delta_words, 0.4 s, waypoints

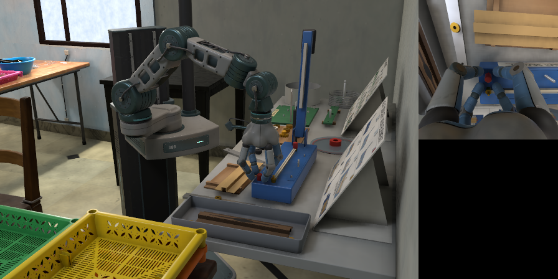R 136 534 1212, 0 100 0, 93 0 37, 34, tips 0 -27 158, 26 0 158, 0 26 157, -27 0 157. Base. Camera 613, -1 33 94, 100 2 0

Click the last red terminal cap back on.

R down 4 close 6t500506500i494500500m500496501r504500501 B500500500
